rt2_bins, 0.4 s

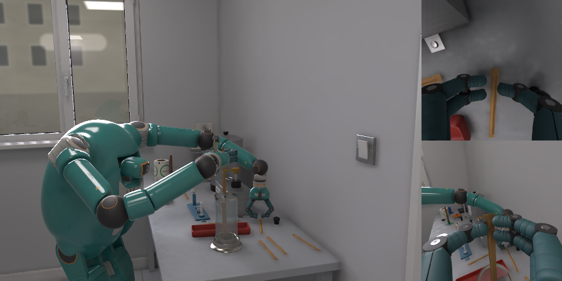R 504 25 370, 0 100 1, 100 0 0, 5, tips 0 -13 129, 12 9 131, -12 9 131. L 585 333 19, -1 0 -100, 98 19 -1, 14, tips 0 16 130, 12 -15 130, -12 -15 131. Base. Camera 840 -1266 614, -28 95 -15, 96 29 -2

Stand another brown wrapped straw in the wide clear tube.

0 128 128 128 128 128 128 255 128 128 128 128 128 128 128 128 128 128 128 124 128 128 128 227 128 128 128 128 128 128 128 128 128 128 128 128
